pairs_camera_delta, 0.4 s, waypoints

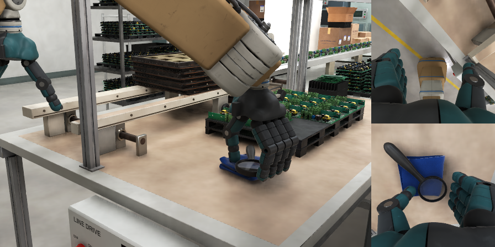R 167 87 948, 2 96 26, 67 19 -72, 93, tips 0 -61 181, 43 58 184, 14 58 184, -14 58 184, -43 58 184. L -436 -54 1007, -1 96 28, 100 -1 7, 156, tips 0 97 180, 43 -93 183, 14 -93 183, -14 -93 183, -43 -93 183. Camera 395, 0 -96 -28

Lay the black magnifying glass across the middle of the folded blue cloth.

R: position x=-1 y=-20 z=-6 rotation rx=+0.0 ry=-0.4 rz=-0.1 grip=+6 thumb thumb_x=+0 thumb_y=-4 thumb_z=+0 index index_x=+0 index_y=+3 index_z=+0 middle middle_x=+0 middle_y=+3 middle_z=+0 ring ring_x=+0 ring_y=+3 ring_z=+0 little little_x=+0 little_y=+3 little_z=+0 | L: position x=+0 y=+0 z=+0 rotation rx=+0.1 ry=+0.0 rz=+0.0
